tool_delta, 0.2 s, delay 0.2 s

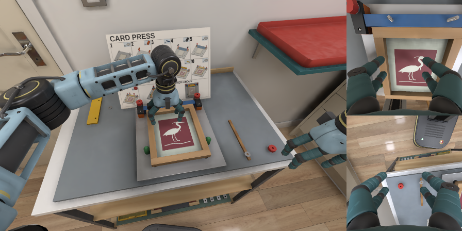R 347 382 175, -1 100 0, -100 -1 -4, 70, tips 19 -43 131, 19 43 131, -19 43 131, -19 -43 131. L -28 442 366, -3 100 -1, 98 4 18, 75, tips 19 44 129, 19 -47 131, -19 -47 131, -19 48 131. Base. Head 5 50. Camera 534, 0 77 64, 100 0 0

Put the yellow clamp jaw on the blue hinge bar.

R500500500500500500499t500500500i500500500m500500500r500500500 L537385513500500501476t500488487i500513486m500513486r500486487 B500500500
